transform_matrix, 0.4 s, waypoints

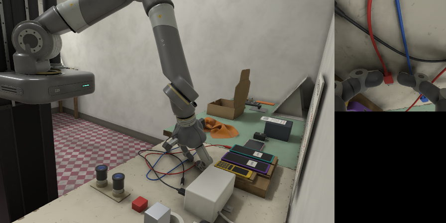R 593 150 769, 16 34 -93, -84 54 6, 21, tips 0 -23 158, 30 125 157, 0 21 160, -30 125 157. Camera 751 -535 1146, -36 89 -28, 92 39 7
matrix: -0.519 -0.840 0.156 0.593 -0.770 0.539 0.341 0.150 -0.370 0.056 -0.927 0.769; gripper: 0.021; thumb: 0.000 -0.023 0.158; index: 0.030 0.125 0.157; middle: 0.000 0.021 0.160; ring: -0.030 0.125 0.157

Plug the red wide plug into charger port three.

matrix: -0.385 -0.918 0.099 0.582 -0.846 0.393 0.361 0.154 -0.370 0.055 -0.927 0.769; index: 0.030 0.125 0.156
